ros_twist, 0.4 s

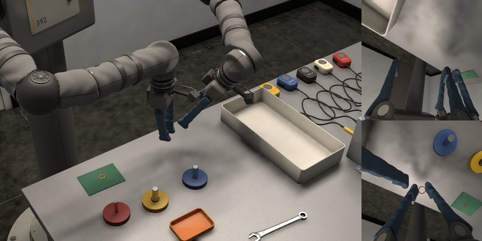R 485 39 70, 6 4 -100, 34 -94 -1, 20. L 492 149 93, -54 -12 -83, 26 -96 -3, 124. Camera 1170 -814 1005, -46 62 -63, 79 62 3

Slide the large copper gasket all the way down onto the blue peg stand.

right_twist: {linear: {x: 0.186, y: -0.060, z: 0.046}, angular: {x: 0.31, y: -0.54, z: 0.00}}
right_gripper: {position: 0.015}
left_twist: {linear: {x: -0.065, y: 0.127, z: 0.135}, angular: {x: 0.04, y: -0.37, z: -0.14}}
left_gripper: {position: 0.124}
